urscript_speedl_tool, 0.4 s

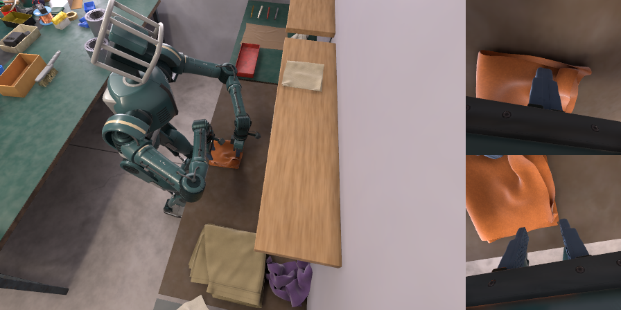R -104 1071 673, 16 99 -2, -16 0 -99, 46. L 27 1128 703, -9 97 -21, -17 -23 -96, 0. Base. Camera 1929, 0 85 53, 100 0 0

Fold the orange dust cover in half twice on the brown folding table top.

speedl(in_tool([0.000, 0.000, 0.000, 0.00, 0.00, 0.00]), a=5) # right
rq_move(148) # right
speedl(in_tool([0.000, -0.001, 0.003, 0.00, 0.00, 0.00]), a=5) # left
rq_move(255) # left
set_base([0.000, 0.000, 0.000])
